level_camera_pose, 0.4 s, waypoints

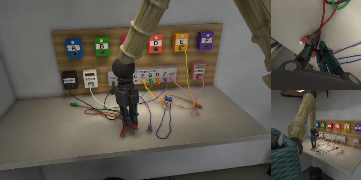R -33 477 672, 8 99 -11, 79 0 61, 16. Base. Camera 527, -1 44 90, 100 3 0
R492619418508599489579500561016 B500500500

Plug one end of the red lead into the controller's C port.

R496601425504599487596500527000
